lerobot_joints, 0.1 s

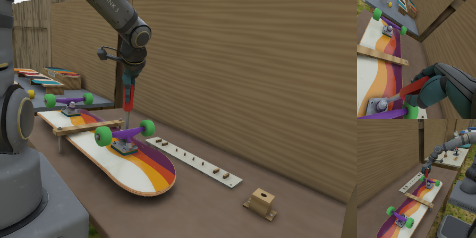R joints -61 -11 -45 121 22 38 -51, 407 155 236, 0 0 -100, 62 78 0, 23, tips 12 21 104, 18 57 105, 4 58 105. Torso joints 585. Base. Camera 33 -398 377, 72 64 -28, 68 -72 14
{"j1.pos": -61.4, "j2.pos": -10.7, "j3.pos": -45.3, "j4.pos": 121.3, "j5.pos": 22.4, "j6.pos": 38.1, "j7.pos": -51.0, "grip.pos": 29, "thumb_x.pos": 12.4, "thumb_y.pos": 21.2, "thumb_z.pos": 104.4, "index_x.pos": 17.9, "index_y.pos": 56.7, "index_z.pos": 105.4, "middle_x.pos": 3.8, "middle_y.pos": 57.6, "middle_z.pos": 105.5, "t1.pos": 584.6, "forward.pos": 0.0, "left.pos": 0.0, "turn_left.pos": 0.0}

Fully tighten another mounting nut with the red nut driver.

{"j1.pos": -58.0, "j2.pos": -12.2, "j3.pos": -40.3, "j4.pos": 122.7, "j5.pos": 16.4, "j6.pos": 35.0, "j7.pos": -40.0, "grip.pos": 9, "thumb_x.pos": 15.4, "thumb_y.pos": 49.2, "thumb_z.pos": 93.4, "index_x.pos": 16.9, "index_y.pos": 39.7, "index_z.pos": 99.4, "middle_x.pos": 3.8, "middle_y.pos": 49.3, "middle_z.pos": 101.9, "t1.pos": 584.6, "forward.pos": 0.0, "left.pos": 0.2, "turn_left.pos": 0.0}
